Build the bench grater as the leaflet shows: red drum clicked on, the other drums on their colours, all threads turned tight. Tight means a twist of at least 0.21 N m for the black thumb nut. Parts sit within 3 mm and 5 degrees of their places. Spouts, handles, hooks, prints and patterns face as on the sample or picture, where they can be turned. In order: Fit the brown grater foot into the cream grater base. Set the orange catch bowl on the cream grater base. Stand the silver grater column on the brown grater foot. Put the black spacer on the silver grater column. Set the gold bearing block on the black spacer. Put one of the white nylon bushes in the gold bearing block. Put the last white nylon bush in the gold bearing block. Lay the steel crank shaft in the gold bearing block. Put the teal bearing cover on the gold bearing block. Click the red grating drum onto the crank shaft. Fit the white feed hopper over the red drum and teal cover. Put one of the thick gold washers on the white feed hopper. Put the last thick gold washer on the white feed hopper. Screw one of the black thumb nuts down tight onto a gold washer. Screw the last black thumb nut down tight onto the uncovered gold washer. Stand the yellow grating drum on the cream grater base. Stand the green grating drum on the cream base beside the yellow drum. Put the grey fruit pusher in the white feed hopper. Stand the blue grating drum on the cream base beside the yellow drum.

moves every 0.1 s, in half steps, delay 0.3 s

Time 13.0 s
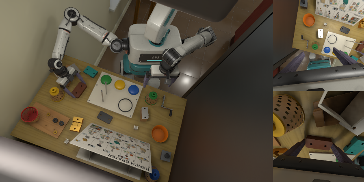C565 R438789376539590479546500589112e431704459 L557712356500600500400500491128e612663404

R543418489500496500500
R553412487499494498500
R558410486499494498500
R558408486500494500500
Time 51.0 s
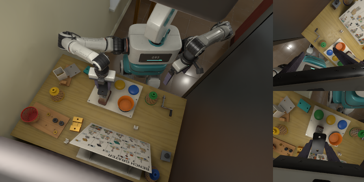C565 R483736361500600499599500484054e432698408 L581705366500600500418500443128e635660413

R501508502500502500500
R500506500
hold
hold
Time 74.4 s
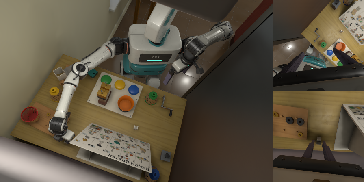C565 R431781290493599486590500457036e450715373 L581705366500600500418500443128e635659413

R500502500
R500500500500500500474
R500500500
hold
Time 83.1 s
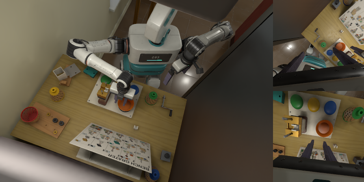C565 R510752340496600493595502469041e449688389 L581705366500600500418500443128e635659413

R563556440503498498500
R562556441502500496500
R553550446502500496500
R544542454
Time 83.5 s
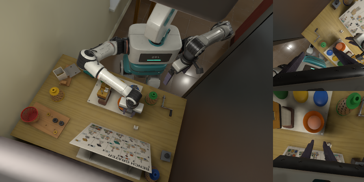C565 R524764327498600497595501470041e463690375 L580705366500600500418500443128e635659413

R531530468499498498500
R520518480
R510506489500500500500
R502502496
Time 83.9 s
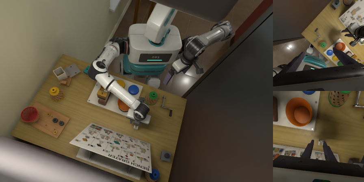C565 R535775316499600500596501470041e477697365 L581705366500600500418500443128e635659413

hold
hold
hold
R500504500499500498500
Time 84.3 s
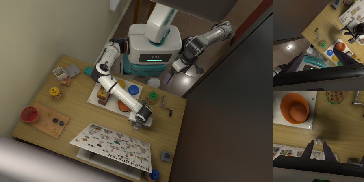C565 R537776314499600500596501471041e481699363 L581705366500600500418500443128e635659413

R502508499
R502516499502498499500
R502524499
R502528499499498498500
R501528502
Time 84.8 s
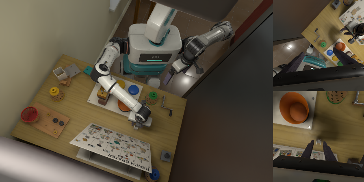C565 R537777314500600499596500471041e480699363 L580705366500600500418500443128e635659413

R500520500
R500512500
hold
hold
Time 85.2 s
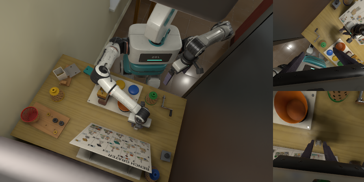C565 R538783314501600499596499472041e480702362 L581705366500600500418500443128e635659413

R500500500500500500474
hold
hold
hold
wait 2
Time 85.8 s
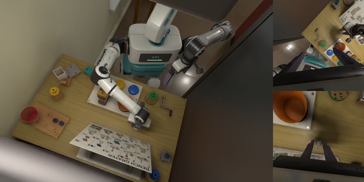C565 R537785314501600499596499472041e480702361 L581705366500600500418500443128e635659413

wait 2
R498488501
R495474503500498500500
R486456512500490500500
R474442522500480500500e472468523
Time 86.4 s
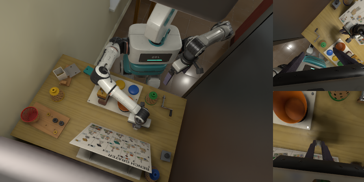C565 R537785314501600499596499472025e480702361 L581705366500600500418500443128e635659413

R459436536501470502500
R447434547501462502500
R440432554501456502500
R435432557503452501500
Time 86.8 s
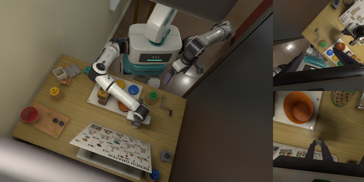C565 R534776317501600499598499480025e476698365 L581705366500600500418500443128e635659413

R433434558503452501500
R433434558501452502500
R433434558501452502500
R433434558503450501500
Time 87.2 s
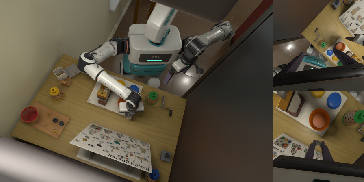C565 R522761328501600499599500512025e461693374 L581705366500600500418500443128e635659413

R433434558503450501500
R434434557501452502500e459504551
R436436559501452502500e463504550
R433440558502452503500
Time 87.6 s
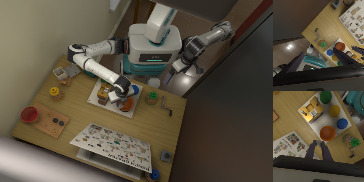C565 R507746341501600499588500548025e447693386 L581705366500600500418500443128e635659413

R433458558502450503500e466516546
R434480557503452501500e464510562
R442512550503460501500e464518562
R454538539501466502500e467536548
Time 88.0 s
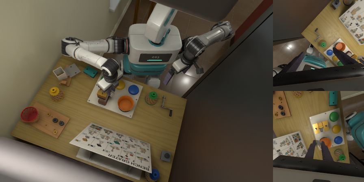C565 R492732354500600499565501576025e438696397 L581705366500600500418500443128e635659413

R470554524501478502500e474542529
R484554513503488501500
R494540506
R499526503
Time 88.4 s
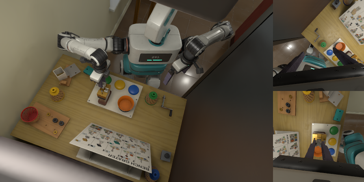C565 R480734365500600499538501593025e430701410 L580705366500600500418500443128e635660413

R500514500
R500506500
R500502500
hold
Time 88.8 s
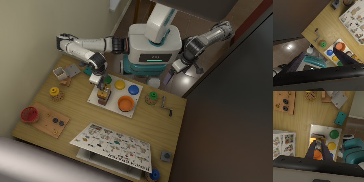C565 R478743366500600500532500595025e427707412 L580705366500600500418500443128e635659413

hold
R500502500
R499504498498500501500
R499506498
R500508500
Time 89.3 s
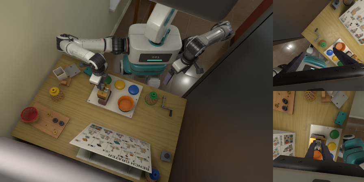C565 R478744366500600500533500595025e427708412 L581705366500600500418500443128e635659413

R500510500
R500512500
R500512500
R500510500
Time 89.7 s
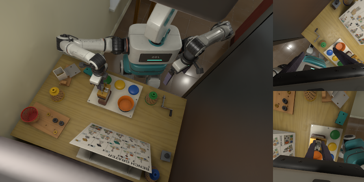C565 R477745366499600500533501595025e427709412 L581705366500600500418500443128e635659413

R500510500
R500510500
R500510500
R500510500
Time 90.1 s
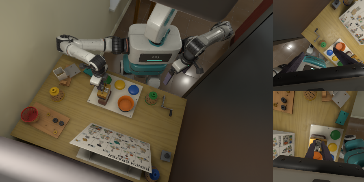C565 R477748366499600500533500595025e426710412 L581705366500600500418500443128e635659413

R500512500
R500512500
R500508500
R500506500
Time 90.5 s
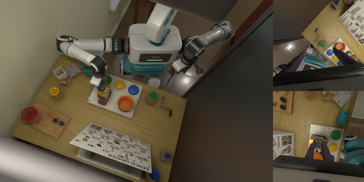C565 R477750366499600500533501595025e426711412 L581705366500600500418500443128e635659413

R500504500
R500502500
hold
hold
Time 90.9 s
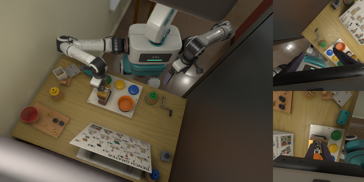C565 R477752366499600500533500595025e426713413 L581705366500600500418500443128e635659413

R500500500500500500510
hold
hold
hold
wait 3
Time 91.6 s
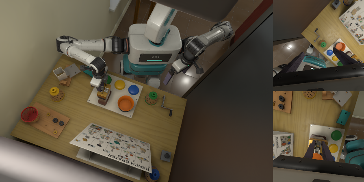C565 R477752366499600500533500595036e426713413 L581705366500600500418500443128e635659413

hold
R500494500 L501500490
R500488500 L502500477
R500476500 L504500459
R500466500 L506500439
R502456499 L506502422e466518455
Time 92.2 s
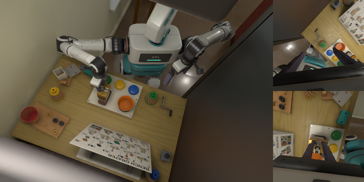C565 R477751366499600500533500595035e426713413 L581705365500600500418500442128e635660413

R506450498499500498500e512466497 L508502414
R522454500 L508500421
R540466500499498498540 L507500434
R564484496499498496540 L504500452
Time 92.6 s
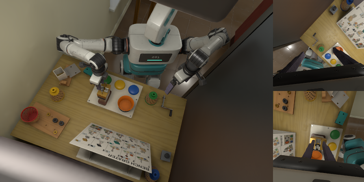C565 R478743366500600500533501595035e427709412 L582705350500600501418500443128e629663405

R583500496499498491540 L503502472
R594516498499498491540e527460475 L501500487
R599526498496498491540e533460474 L499498496
R600534497496498491538e534466468
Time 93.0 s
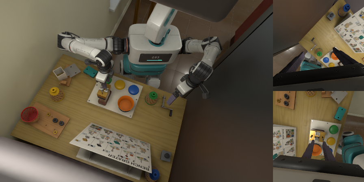C565 R489737366502600499532501595048e431700409 L583705337500600501418500443128e621669395

R599536495498498489500e540468462
R601536494498498489500e545470459
R602538496498496489500e549470458
R600538497498496489500
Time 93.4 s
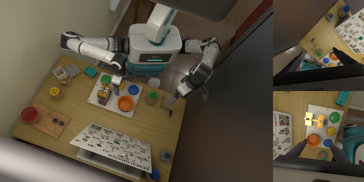C565 R510743365508600497530500595111e438691402 L583705336500600500418500443128e620669393

R600536497496498491500
R599536495496498491500
R599536495497498488500
R599536495497498488500e571486459
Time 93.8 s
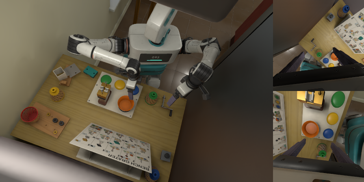C565 R532751364514599496528500596114e450684392 L583705336500600500418500443128e620669394

R601536494498498489500e579486463
R599538495498498489500
R597542494496498491500
R591548493496498491500
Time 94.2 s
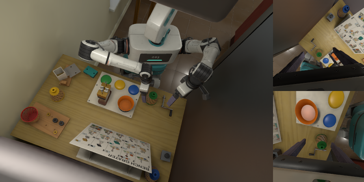C565 R554759363520598494526500596114e466680382 L583705336500600500418500443128e620669394

R587554494496496491500
R573554495497498492500
R562548496497498492500
R543534496e542508492 L500500500
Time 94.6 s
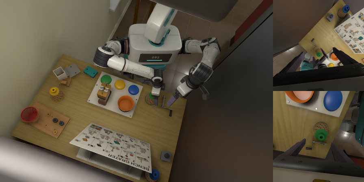C565 R575769362526596493525500597114e484680374 L583705336500600500418500443128e619670394

R525522498498500497500
R511510498
R503504498
hold
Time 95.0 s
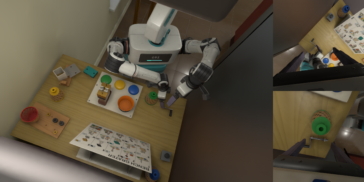C565 R587779362530595493523500597114e498683370 L583705336500600500418500443128e619670394

R500500500
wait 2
R498504501
R498510501500498500500
R499520503
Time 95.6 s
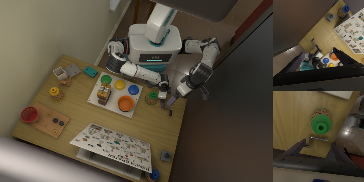C565 R588780362530595492524500597114e499683370 L583705336500600500418500443128e619670394

R499530503502498499500
R499536503
R500536500
R500526500
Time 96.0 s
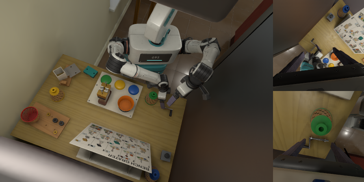C565 R588782362530595492523501597114e500684369 L583705336500600500418500443128e619670394

R500516500
hold
hold
R500500500498500501472
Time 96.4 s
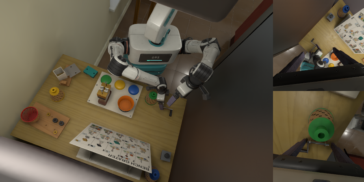C565 R588789362531595493522500598114e502687367 L583705336500600500418500443128e619670394

hold
hold
hold
hold
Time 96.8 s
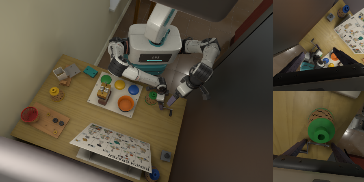C565 R588790362531595493522500598114e503687367 L583705336500600500418500443128e619670394

hold
hold
hold
R500488500
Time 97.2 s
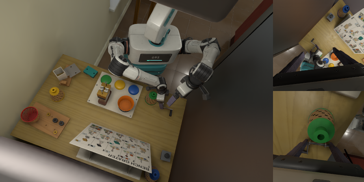C565 R588790362531595493522500598097e503687367 L583705336500600500418500443128e619670394

R497474499503500501500
R490452499504504499500
R481434500504508499500
R471420500507512500500
R461414502511516502500
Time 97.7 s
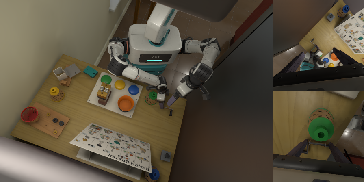C565 R587787362530595493522500598097e501686368 L583705336500600500418500443128e619670394

R448416501514522503500
R438422500517526504500e436480530
R427430502519530504500e433484532
R419440500522536505500e431492533
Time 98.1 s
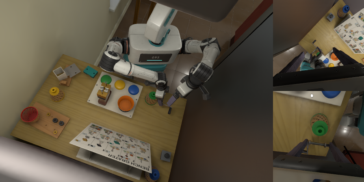C565 R581771362530595496531494595097e490682371 L583705336500600500418500443128e620670394

R413446502523538506500e434496534
R410450501523538509500e437498536
R410450501523538509500e443500537
R412450500523538509500
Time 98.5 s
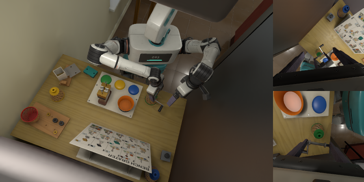C565 R566755363527596503552482583097e475679378 L583705336500600500418500443128e620669394

R412450500522538512500
R409450500520538513500
R409450500520538513500
R407450501521540515500e471500533
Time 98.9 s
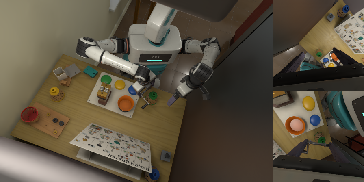C565 R546744363525596512575473561097e461679386 L583705336500600500418500443128e620669394

R409448500521540515500e479496530
R409450500520538516500e481498526
R407456501521538517500e481508515
R407464501522538519500e480516506
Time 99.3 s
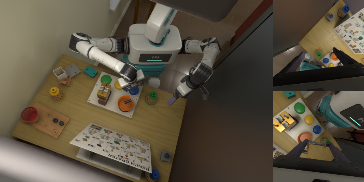C565 R526732364521595521591473532097e453680394 L583705336500600500418500443128e620669394

R413480499519536519500e483514506
R419496500518534520500e491494523
R423518500516532518500e495486529
R429542501514530517500e486502523
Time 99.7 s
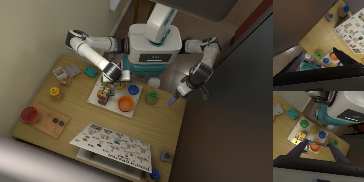C565 R506722364518593531598481501097e447682398 L583705336500600500418500443128e620669394

R443564501512522514500e471532507
R462580501508514509500e460558490
R480578499503508505500e461566485
R493566500e472554490
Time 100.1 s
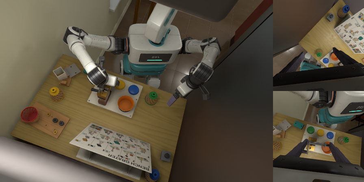C565 R489726364515591538597494475097e444683403 L583705336500600500418500443128e620669394

R498546501e485532495
R498528501501500502500
R500516500
R500508500
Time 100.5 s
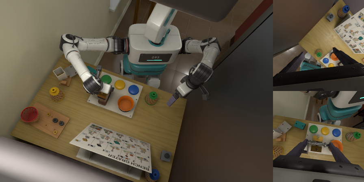C565 R484742364514590540595499468097e437695401 L583705336500600500418500443128e620669394

R500502500
hold
hold
R500500500
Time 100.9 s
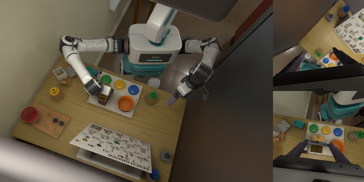C565 R484747364513590541595500468097e436697400 L583705336500600500418500443128e620670394

R500502500
R500506500
R500508500499500498500
R501510502
R501510502
R500510500
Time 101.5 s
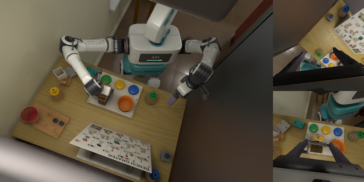C565 R484748364513590541595500468097e436698400 L583705336500600500418500443128e620670394

R500510500
R500510500
R500510500
R500510500
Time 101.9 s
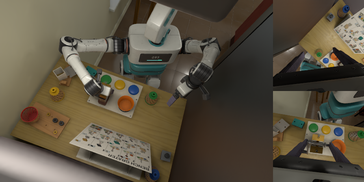C565 R484750365514590540595499468097e435699401 L583705336500600500418500443128e620670394

R499510498
R499510498
R500508500
R500506500
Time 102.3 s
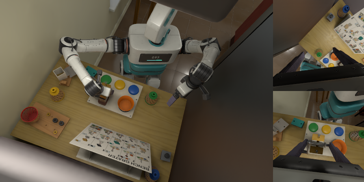C565 R484752365514590541595499468097e434700401 L583705336500600500418500443128e620670394

hold
hold
R500504500
R500506500
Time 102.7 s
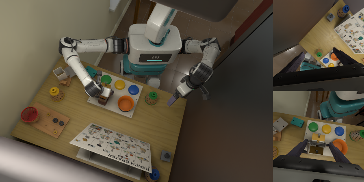C565 R484754365514590540595499468097e434701401 L583705336500600500418500443128e620669394

hold
hold
hold
R499500498
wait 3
R500500500
